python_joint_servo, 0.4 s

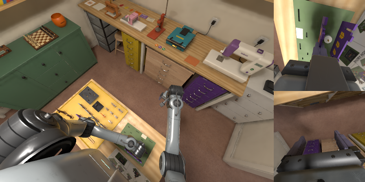R joints 26 -13 -24 68 -1 -97 28, 531 11 311, 0 0 -100, 0 100 0, 94. L joints 1 13 -71 86 -19 -73 3, 152 -25 109, 0 0 -100, -100 -6 0, 5. Torso joints 724. Base. Head 39 66. Camera 206 37 1054, 32 26 -91, 63 -78 0
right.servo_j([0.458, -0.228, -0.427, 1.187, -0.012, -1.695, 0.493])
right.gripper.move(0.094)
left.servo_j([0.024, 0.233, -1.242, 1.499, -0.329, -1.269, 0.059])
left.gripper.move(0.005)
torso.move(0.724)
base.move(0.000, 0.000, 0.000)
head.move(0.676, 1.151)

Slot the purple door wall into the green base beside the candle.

left.servo_j([0.029, 0.232, -1.252, 1.477, -0.316, -1.249, 0.063])
left.gripper.move(0.000)
